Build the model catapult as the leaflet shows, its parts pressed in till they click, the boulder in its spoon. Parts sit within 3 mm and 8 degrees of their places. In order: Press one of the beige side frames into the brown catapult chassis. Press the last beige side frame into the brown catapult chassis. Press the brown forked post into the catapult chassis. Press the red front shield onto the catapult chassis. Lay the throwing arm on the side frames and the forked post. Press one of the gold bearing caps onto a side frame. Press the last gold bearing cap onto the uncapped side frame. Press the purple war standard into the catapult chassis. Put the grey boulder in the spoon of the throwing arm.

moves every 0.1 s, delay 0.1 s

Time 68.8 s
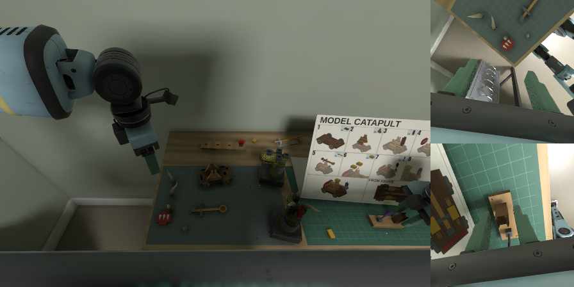C547 R646648308500600500495500400033e644553242 L459590323500600500549500413072e389523294

hold
R500500500500499500466
hold
hold
hold
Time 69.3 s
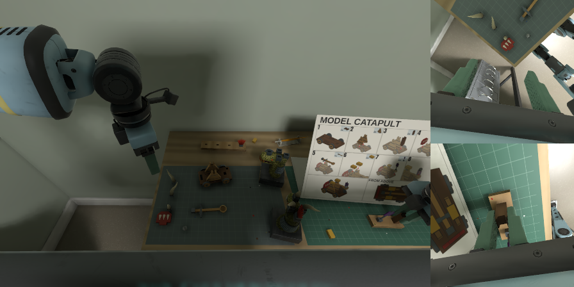C547 R646648308500600500496500400016e644554242 L459590323500600499549500413072e390523294

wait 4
R500490500
R500480501
R497473506500496500500
R491471512499490500500
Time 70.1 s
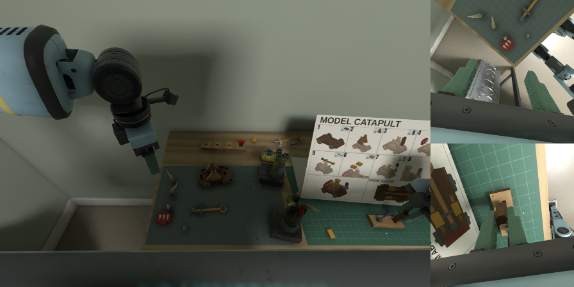C547 R646644308500600500496500400016e644552241 L459590323500600499549500413072e389523294

R484468523500481499500
R477466532500473500500e496502520
R472468534500468500500
R467470532500466500500
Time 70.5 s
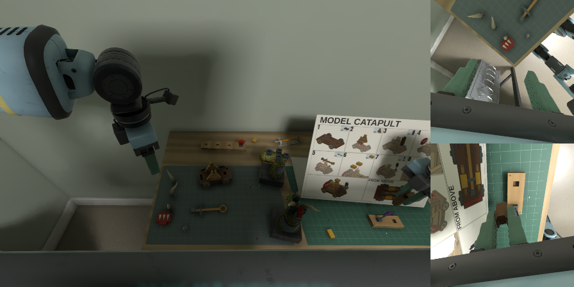C547 R639630318500600500523500403016e643551245 L459590323500600499549500413072e390523294

R458474525500465500500
R450474520500463500500
R445476513500462500500
R442479508500462500500
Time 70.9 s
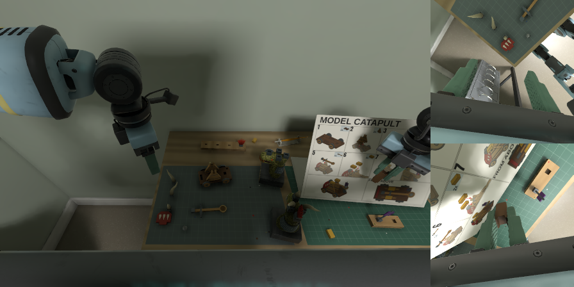C547 R621618330500600500570500429016e640553256 L459590323500600499549500413072e390523294

R441482504500463500500
R440484501500464500500e487500527
R440487500499464500500
R439489501499464501500
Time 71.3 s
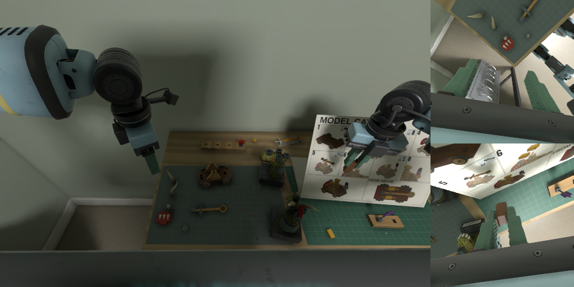C547 R595609332500600500598500479016e635554267 L459590323500600499549500413072e390523294

R438493504500463501500
R438497506500462500500
R439502509500462500500
R441507512500462500500
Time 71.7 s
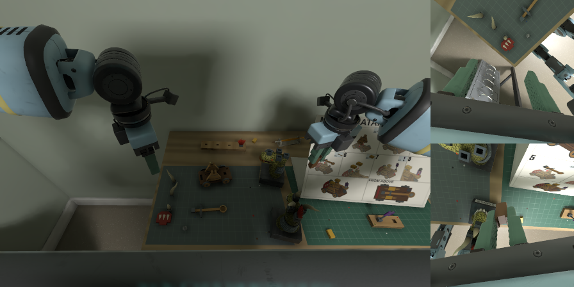C547 R568606334500600499593500535016e624557283 L459590323499600500549500413072e389523294

R442514515500462500500
R444518518500462501500e454506531
R446523521500463501500e453506527
R449527523501464500500
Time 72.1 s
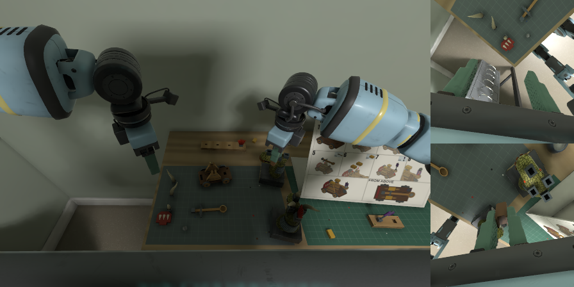C547 R542612340501600498558501581016e605560298 L459590323499600499549500413072e390523294

R450531523501465500500
R452531522500466501500
R459531520500470501500
R467531517501476500500
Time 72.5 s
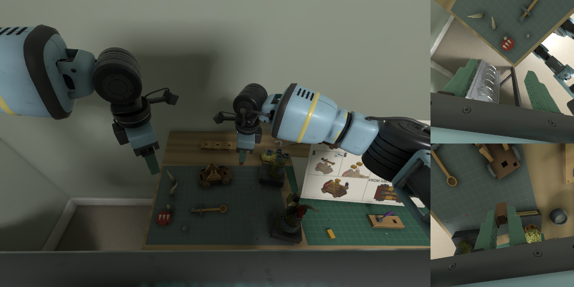C547 R520624350501600498508502600016e582564307 L459590323500600500549500413072e390523294

R480529511501485500500
R491526505501493501500
R498523503
R500519501500499500500
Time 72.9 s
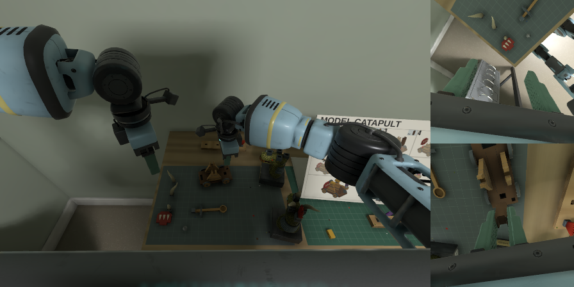C547 R510637355502600499482501598016e568568308 L459590323500600500549500413072e390523294

R500510500
hold
hold
hold
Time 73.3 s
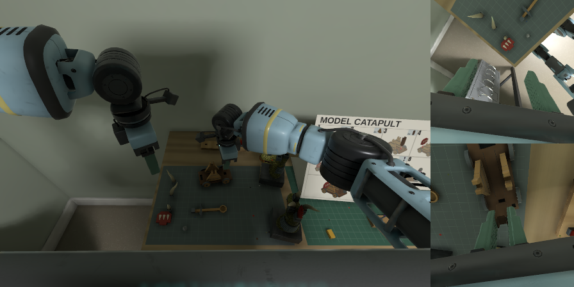C547 R509642355502600499481501598016e566571307 L459590323500600500549500413072e390523294

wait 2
R499504500501500501500
R499507500
R500508500
R501506500
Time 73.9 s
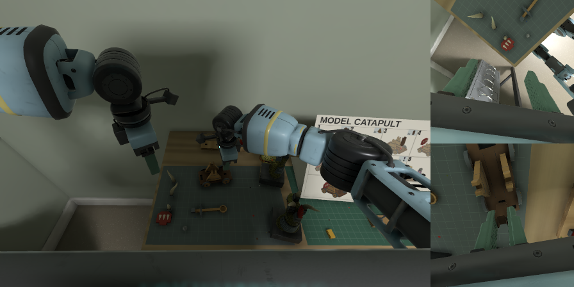C547 R509643355501600500481501598016e566571307 L459590323500600499549500413072e390523294

R502506500
R503506500
R501506500
R500507500
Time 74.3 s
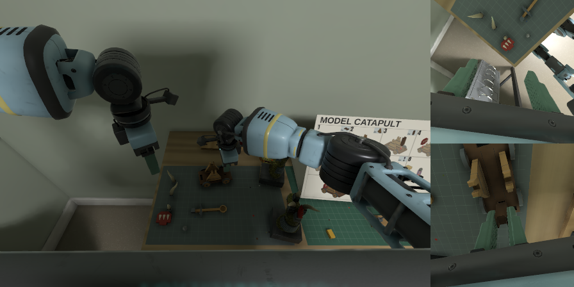C547 R510646355501600500481500598016e566573306 L459590323500600499549500413072e390523294

R499507499500499500500
R499508499
R499511499
R500514499
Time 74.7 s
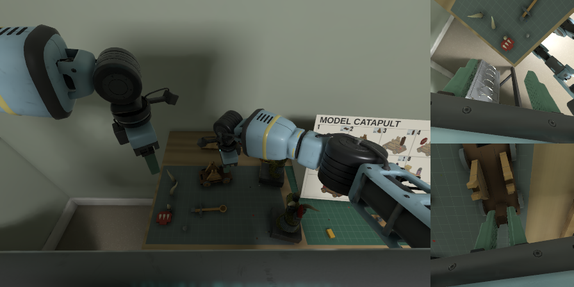C547 R510647356501600500480500598016e565573306 L459590323500600500549500413072e390523294

hold
hold
R499508500
R499503499
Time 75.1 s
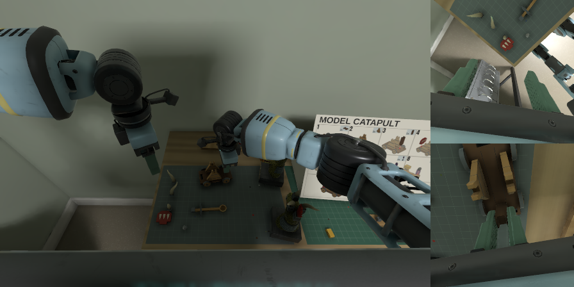C547 R510648356501600500480500598016e565573307 L459590323500600499549500413072e390523295

R499502499
hold
hold
hold
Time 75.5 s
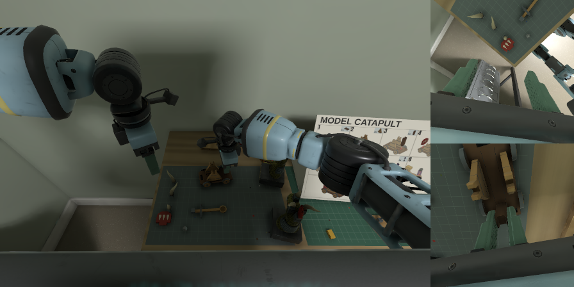C547 R510647355501600500480500598016e565573306 L459590323500600499549500413072e389523294

R500501500500500501510 L496496504
R500500500500500501508 L492490507
L486482512
R500498500 L480475517
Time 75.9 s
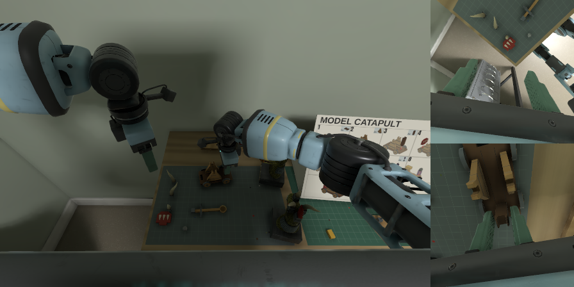C547 R510648355501600500480500598024e566573306 L457587324500600499549500413072e388522293

R500490500 L477471520
R500481500500501500500 L476470521
R497476497500504500500 L479473519
R492476493499508500540 L483479515e498492495
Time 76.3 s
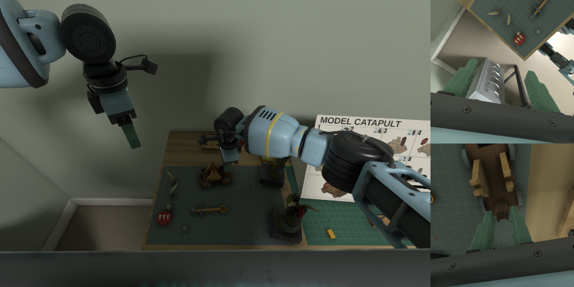C547 R510643355500600500481500598024e567571307 L447575332500600500549500413072e385519289

R485480487499515500540 L487485511
R477485480499523500540 L491490507
R469490474499531500500 L496495503
R463494469499536500500
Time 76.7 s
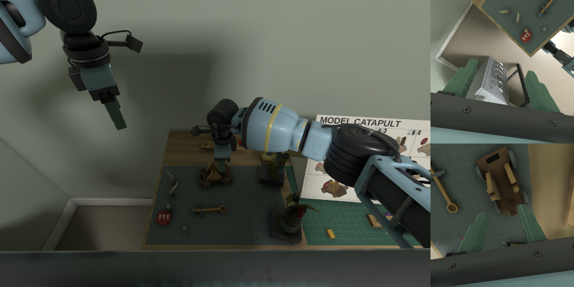C547 R503634350500600500504500600054e567568308 L441568337500600499549499413072e384517288

R459498466500538500500 L500500500
R456501464500538500500
R455503462499538500500
R455506463499539500500
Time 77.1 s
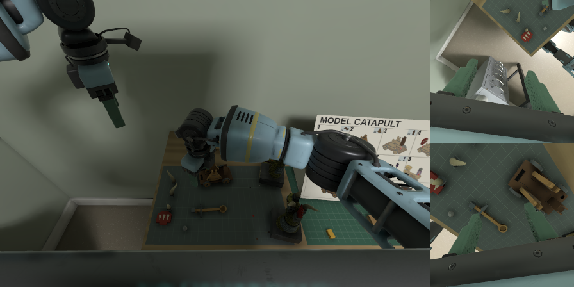C547 R485632335500600500556500583065e557572306 L441567338500600500549500413072e384517288

R457509465500539500500
R461511467500538500500e467518484
R466512471500535500500
R472515476500530500500
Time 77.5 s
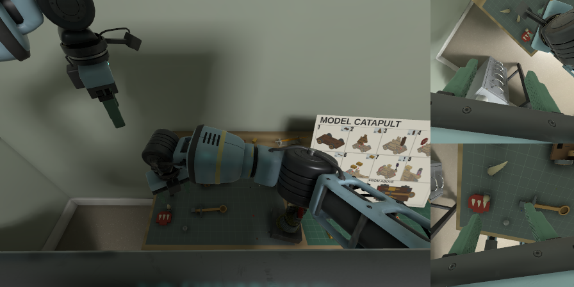C547 R467636319500600500593500538065e542578301 L441567338500600500549500413072e384517288

R480518483500522500500
R487520489500514501500
R494519495500507501500
R499517499
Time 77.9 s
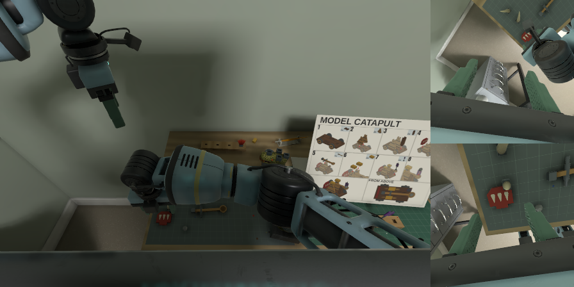C547 R457643311499600500600501504065e532583295 L441567337500600500549500413072e384517288

R500510500e499499500
hold
hold
hold
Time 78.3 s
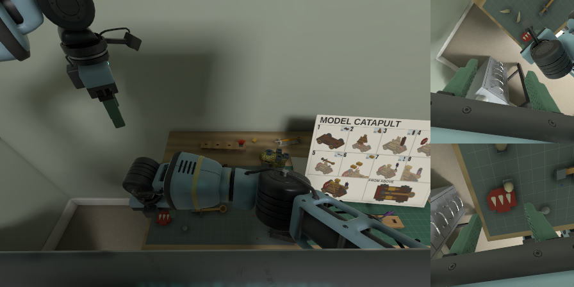C547 R457648311499600500600501502065e532584294 L441567338500600500549500413072e384517288

hold
Re500495503
Re500490506
Re499488507
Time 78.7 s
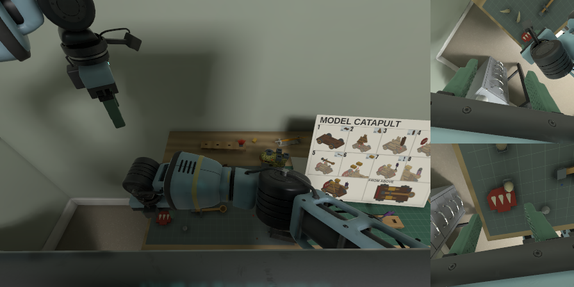C547 R457648311499600500600501502065e532583295 L441567338500600500549500413072e384517288

R500505500
R500512500500500499500e496498500
R500511499e496499499
R500504500e499499500
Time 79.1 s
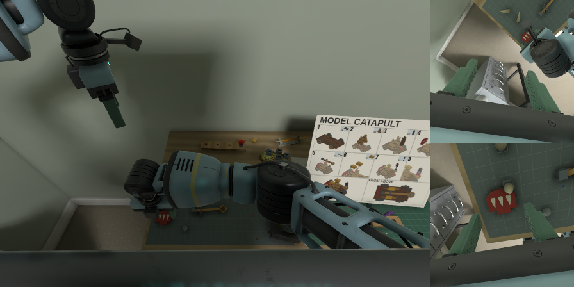C547 R457650311500600500600500502065e531580296 L441567338500600500549500413072e384517288

hold
hold
hold
R500500500500500500460
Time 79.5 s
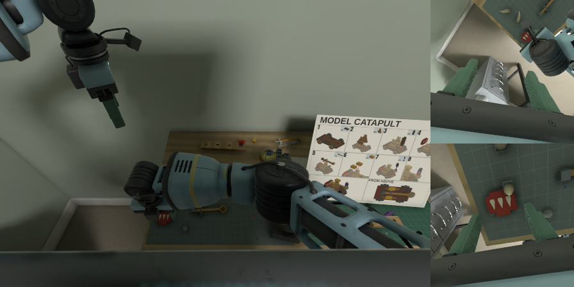C547 R457651311500600500600500502065e531580296 L441567337500600500549500413072e384517288

R500500500500500500460
R500500500500500500460
R500500500500500500460
R500500500500500500472
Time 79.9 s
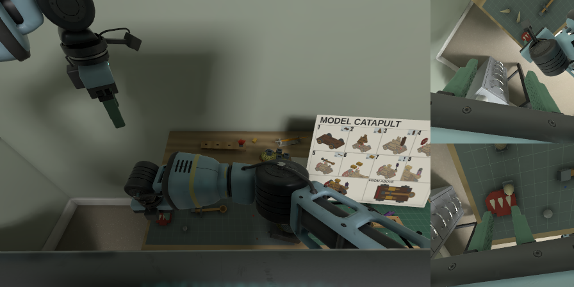C547 R457651311500600500600500502020e531580296 L441567337500600500549500413072e384517288

hold
hold
R500500498
R500500495
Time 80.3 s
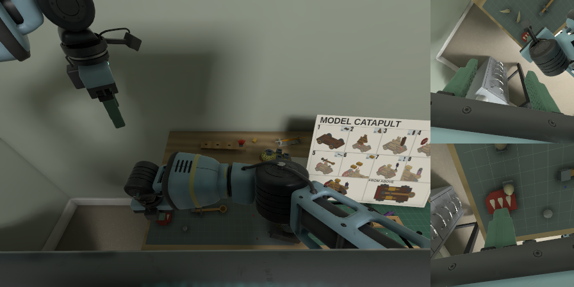C547 R457651311500600500600500502000e531580296 L441567337500600500549500413072e384517288

R500500494
R500500494
R500500495
hold
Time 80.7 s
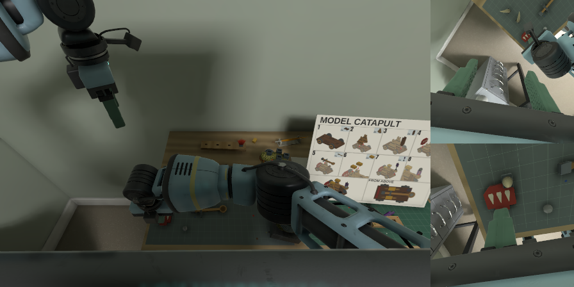C547 R457651308500600500600500502000e531580296 L441567337500600500549500413072e384517288

hold
hold
R502500500 B500501500
R504500500 B500504500
R507500501 B500507500
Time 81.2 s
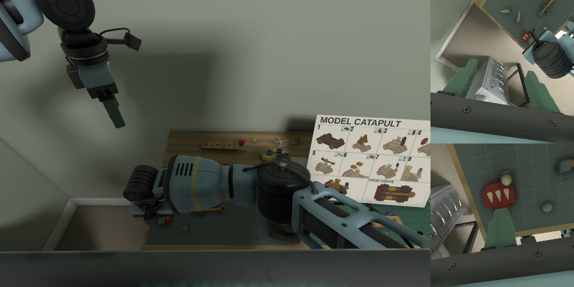C547 R457651308500600500600500502000e532581296 L441567337500600500549500413072e384517288

R509500501 B500510500
R512500500 B500512500
R513500500 B500513500
R512500501 B500513500
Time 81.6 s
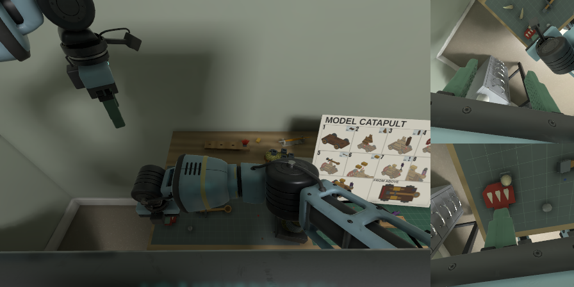C547 R462651308500600500600500502000e537581298 L441567337500600500549500413072e385517288

R511500500 B500512500
R509500500 B500509500
R506500500 B500506500
R503500500
